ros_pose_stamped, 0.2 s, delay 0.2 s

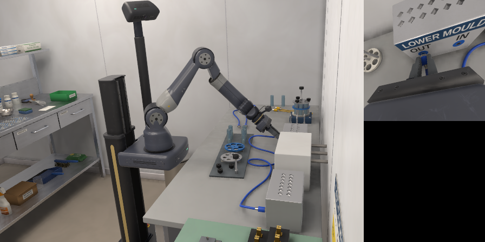R 630 212 53, 74 0 -67, 0 -100 0, 16. Base. Camera 773 -1409 692, -36 88 -31, 93 35 -9
pose: {position: {x: 0.6305, y: 0.2125, z: 0.0533}, orientation: {x: 0.914, y: 0.000, z: 0.406, w: 0.001}}
gripper: {position: 0.0162}
base: {forward: 0.0000, left: 0.0000, turn_left: 0.000}

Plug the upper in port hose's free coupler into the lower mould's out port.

pose: {position: {x: 0.6509, y: 0.2127, z: 0.0554}, orientation: {x: 0.907, y: -0.001, z: 0.422, w: 0.001}}
gripper: {position: 0.0002}
base: {forward: -0.0002, left: 0.0000, turn_left: 0.000}
